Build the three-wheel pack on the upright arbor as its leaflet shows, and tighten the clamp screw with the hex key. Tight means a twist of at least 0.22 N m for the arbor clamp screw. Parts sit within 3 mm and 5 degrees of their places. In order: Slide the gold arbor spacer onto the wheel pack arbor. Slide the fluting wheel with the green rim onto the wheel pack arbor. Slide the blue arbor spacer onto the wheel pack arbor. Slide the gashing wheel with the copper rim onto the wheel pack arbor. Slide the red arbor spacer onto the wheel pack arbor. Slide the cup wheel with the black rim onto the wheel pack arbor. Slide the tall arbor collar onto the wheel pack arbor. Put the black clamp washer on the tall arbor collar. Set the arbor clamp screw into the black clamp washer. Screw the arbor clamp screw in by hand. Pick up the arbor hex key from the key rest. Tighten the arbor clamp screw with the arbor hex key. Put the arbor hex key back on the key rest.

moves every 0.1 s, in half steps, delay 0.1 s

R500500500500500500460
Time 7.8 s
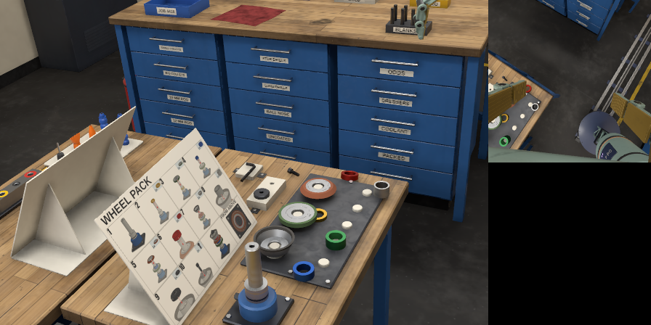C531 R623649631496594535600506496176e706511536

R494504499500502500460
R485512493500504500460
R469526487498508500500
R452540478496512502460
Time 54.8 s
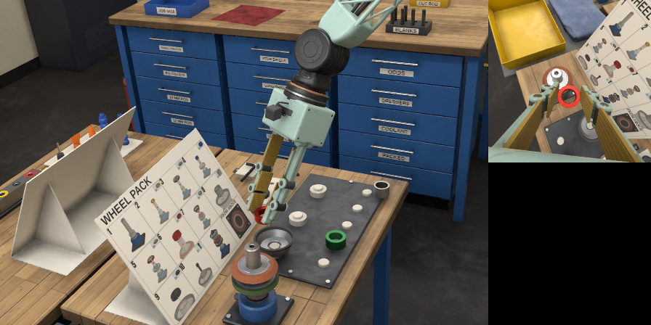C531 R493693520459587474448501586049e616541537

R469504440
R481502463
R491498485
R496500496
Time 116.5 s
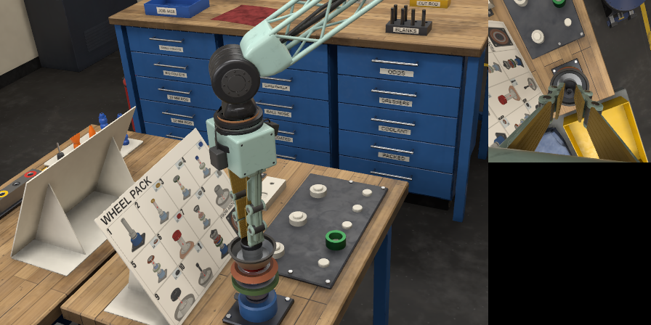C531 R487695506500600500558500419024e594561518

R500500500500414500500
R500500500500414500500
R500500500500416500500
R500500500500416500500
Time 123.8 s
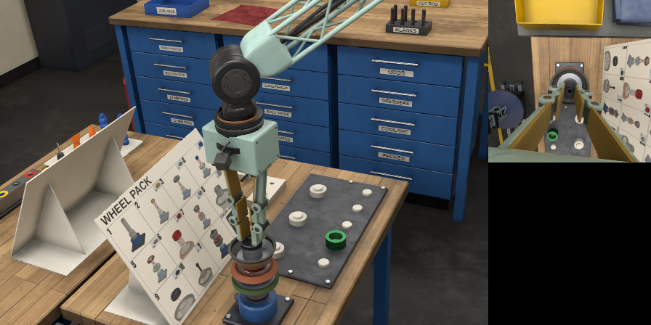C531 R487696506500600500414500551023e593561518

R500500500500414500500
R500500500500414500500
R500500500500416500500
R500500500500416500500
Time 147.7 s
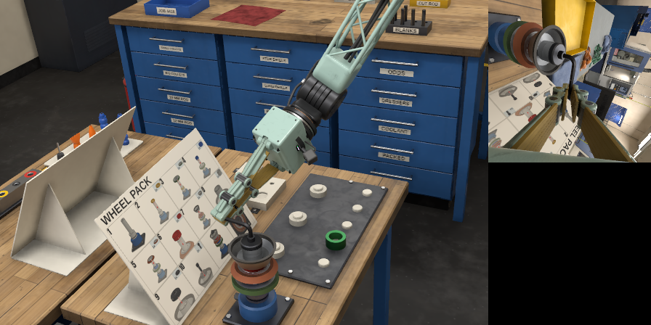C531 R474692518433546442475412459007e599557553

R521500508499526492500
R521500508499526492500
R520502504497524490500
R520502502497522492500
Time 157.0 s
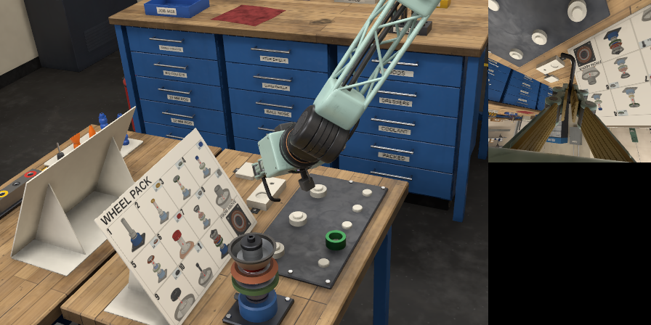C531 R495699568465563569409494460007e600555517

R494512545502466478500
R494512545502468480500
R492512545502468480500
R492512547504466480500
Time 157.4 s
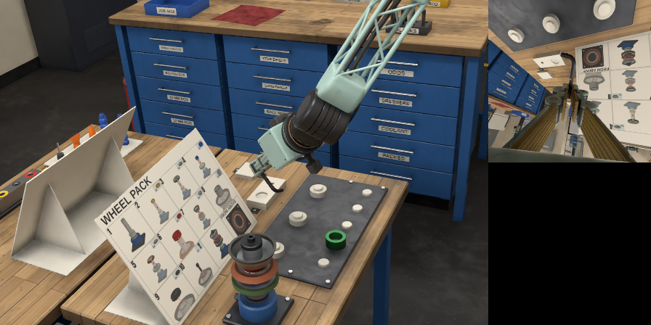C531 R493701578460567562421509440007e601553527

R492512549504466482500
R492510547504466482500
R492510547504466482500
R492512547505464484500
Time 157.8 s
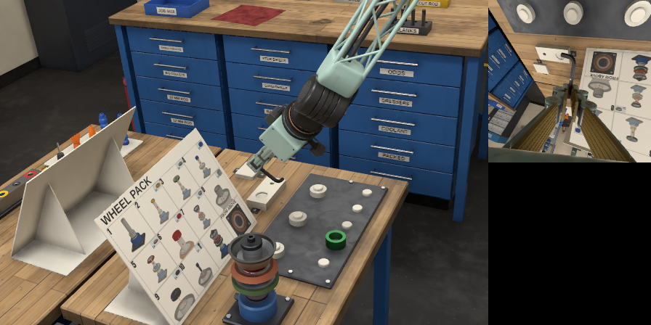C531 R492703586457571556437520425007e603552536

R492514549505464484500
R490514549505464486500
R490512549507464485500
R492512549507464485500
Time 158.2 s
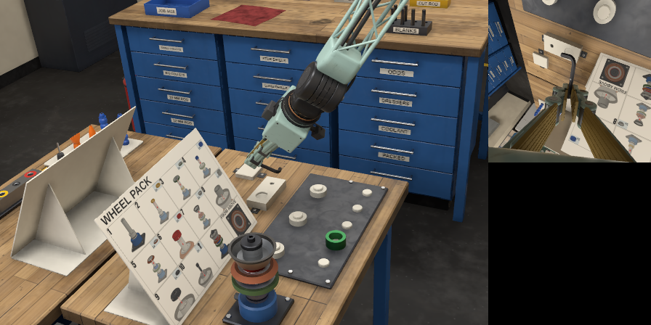C531 R490707598452575546464531412007e604552546

R492512549507464487500
R490514551507464487500
R490514553509464487500
R490512553509464489500
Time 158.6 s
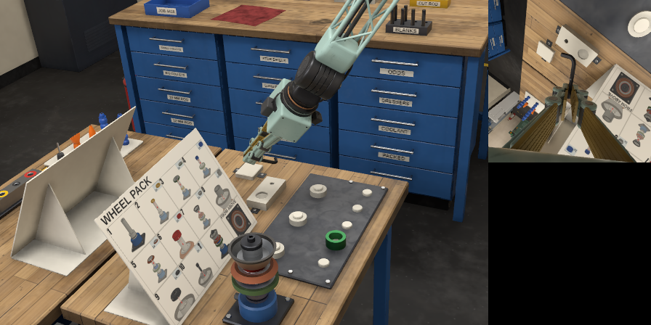C531 R488710608450578538492539408007e604553556

R488514553509464489500
R488514553509464491500
R487514555509462491500
R487514555509462493500
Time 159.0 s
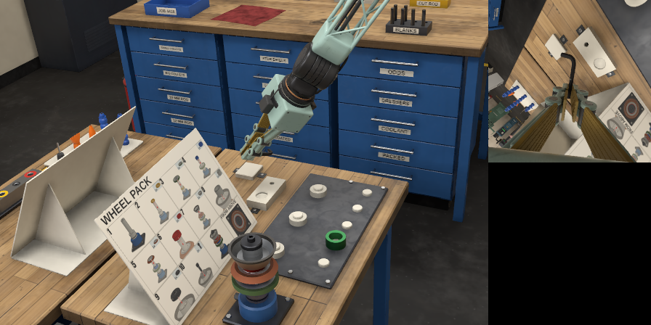C531 R486713619447580530519545413007e604556567

R487514555509462493500
R483514558511464493500
R489520559511464493500
R477516558512464495500
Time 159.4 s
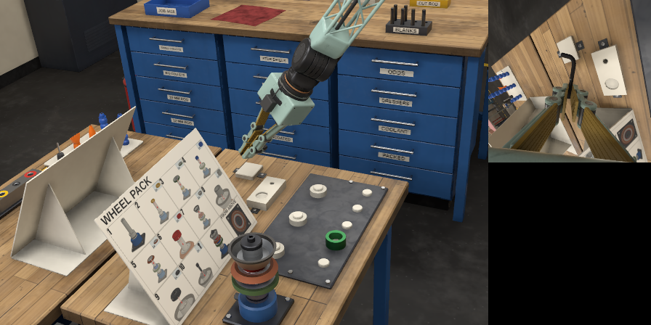C531 R482716631444580521544550425007e603561579

R486538549512462495500
R508560521505464488500
R474538524512464497500
R502568502507464491500
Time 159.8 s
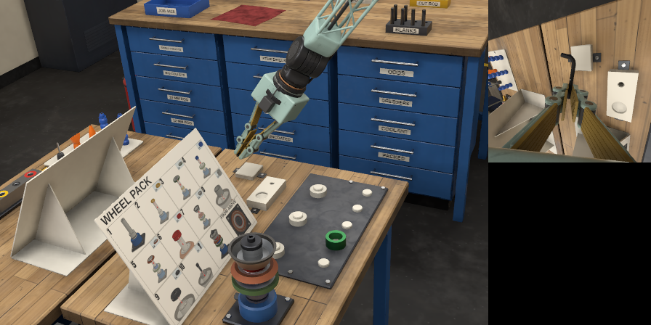C531 R483726639447584511565549443007e601568589

R496558500506470496500
R498546500504480496500
R500532500502490498500
R502518500
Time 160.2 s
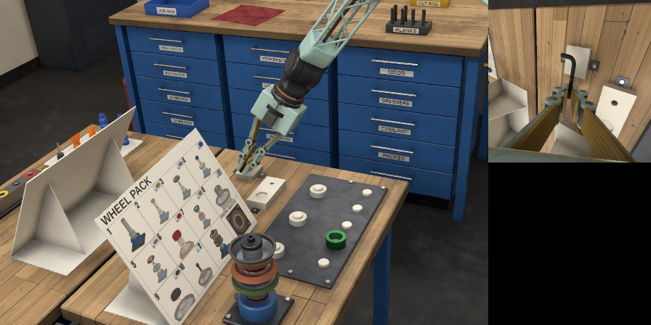C531 R482737639448585505576549458007e596577596

hold
hold
hold
R498508500502500500500
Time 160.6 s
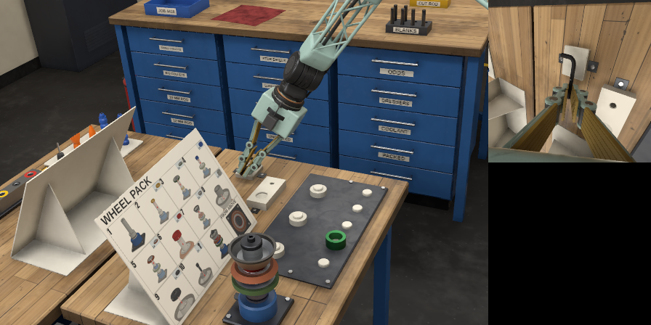C531 R482738639448585504577549459007e595579596

R498516500
R496522500502502500500
R498520500
R500516500
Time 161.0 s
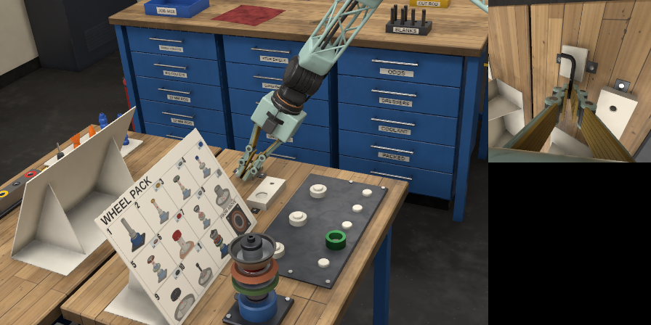C531 R481741639448585505576549459007e594580597

R500512502500500500510
R500506500500500500509
R500502500
hold
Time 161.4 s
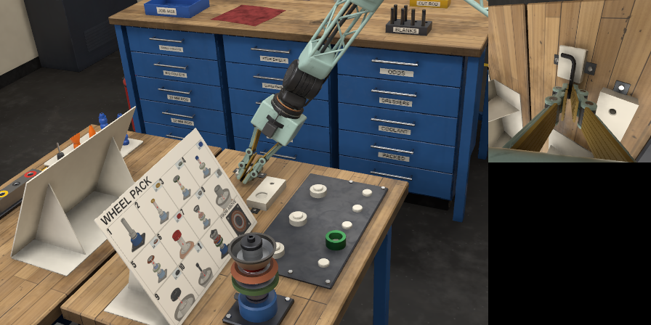C531 R481744639448585506576549459012e593582597

hold
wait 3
R504492498
R510482495500500500540
R519468490500500500540
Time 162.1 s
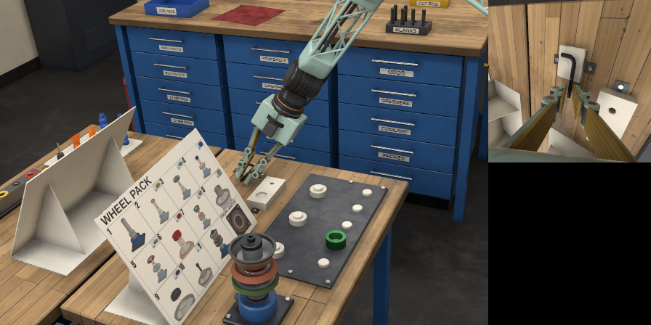C531 R482743639448585506576550459016e593582597

R527460488500500500540
R537444481500500500540
R548432476500500500540
R556424471500500500540
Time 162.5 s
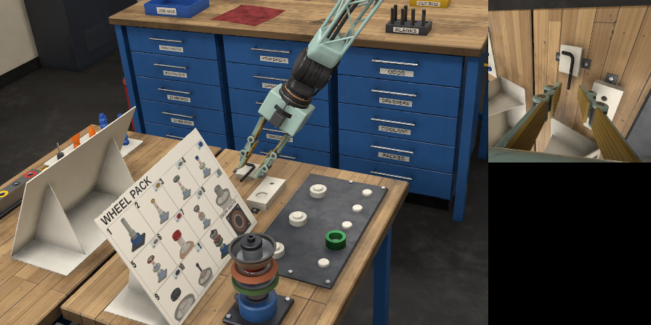C531 R488733636447585507576551459046e598573594

R558424469500500500540
R558426469500498498532
R558426469500498498500
R554432473
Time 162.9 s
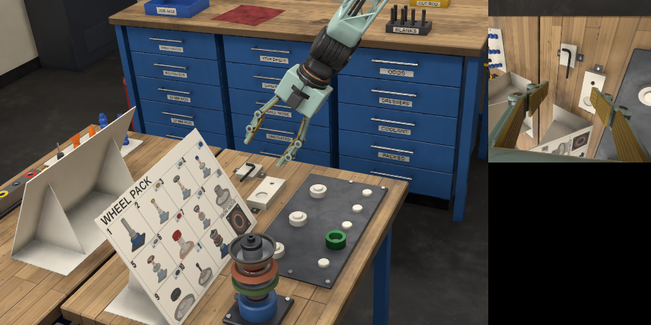C531 R498718631446584508575552459096e610558587

R544442476498500498500
R531462483498500498500
R521478488
R509492493
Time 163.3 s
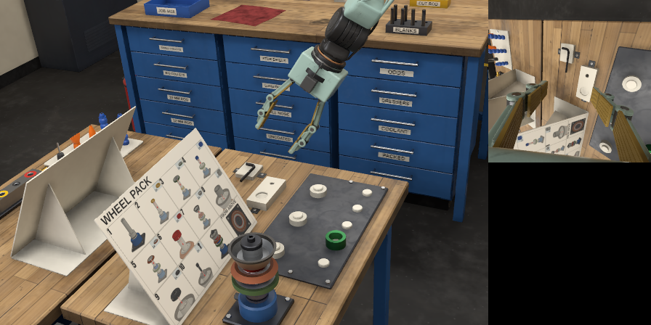C531 R507706626446584508575552459100e621547581

R504498498
hold
hold
hold
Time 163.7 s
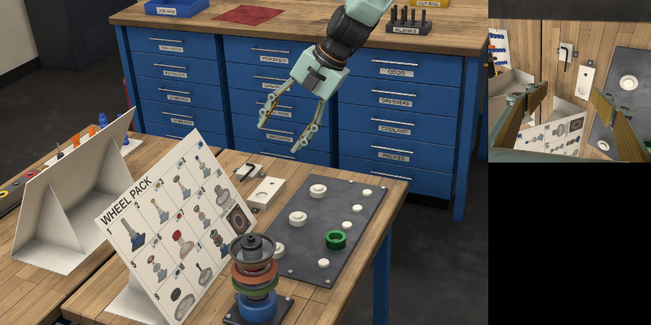C531 R508705625446584507575552459100e623546580

hold
hold
hold
hold
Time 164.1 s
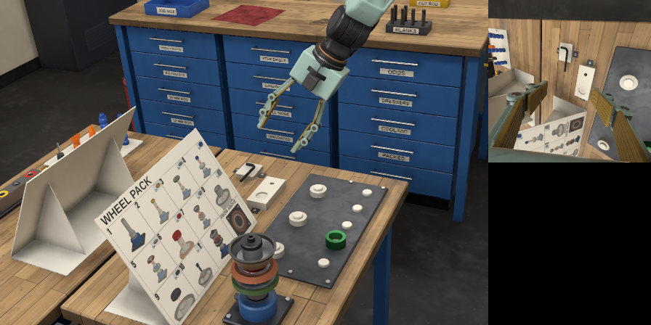C531 R508705625446584507575551459100e622546581

hold
hold
hold
hold
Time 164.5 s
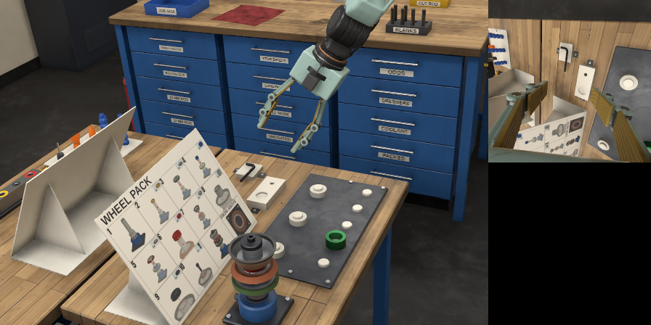C531 R508705625446584507575551459100e622546581

done
